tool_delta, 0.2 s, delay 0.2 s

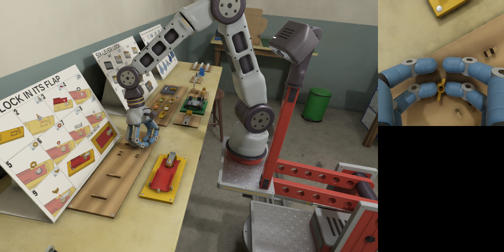R -118 527 768, 22 96 -18, -62 0 -78, 6, tips 18 -12 130, 18 10 130, -18 12 130, -18 -13 130. Base. Camera 539, 4 49 87, 100 -8 0

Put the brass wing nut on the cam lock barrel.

R514502491501500496494t500503499i500496498m500494498r500505498 B500500500
